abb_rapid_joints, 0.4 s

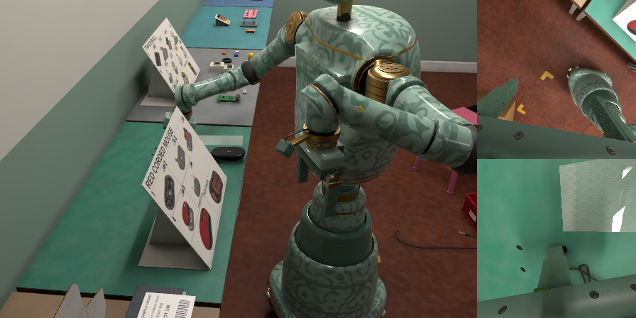R joints 27 44 -30 95 66 -94 -25, 493 -366 14, 28 -8 -96, -94 19 -29, 0. L joints 94 90 -68 118 151 -137 82, 339 441 327, 0 0 -100, 0 -100 0, 110. Torso joints 355. Base. Camera 724 1137 903, -26 -81 -53, -95 31 -1
T_ROB_R: MoveAbsJ [26.6,44.5,-30.1,94.6,65.6,-94.2,-25.1], vmax, fine, tool0;
T_ROB_R: g_MoveTo 0.0;
T_ROB_L: MoveAbsJ [94.4,89.8,-68.4,118.3,151.3,-136.7,81.7], vmax, fine, tool0;
T_ROB_L: g_MoveTo 110.0;
Set_torso [355.0];
Set_base [0.0,0.0,0.0];

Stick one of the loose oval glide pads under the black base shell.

T_ROB_R: MoveAbsJ [26.8,44.2,-30.4,94.4,67.8,-97.6,-21.2], vmax, fine, tool0;
T_ROB_L: MoveAbsJ [94.4,89.8,-68.4,118.4,151.4,-136.8,81.8], vmax, fine, tool0;
Set_base [0.1,0.0,0.0];
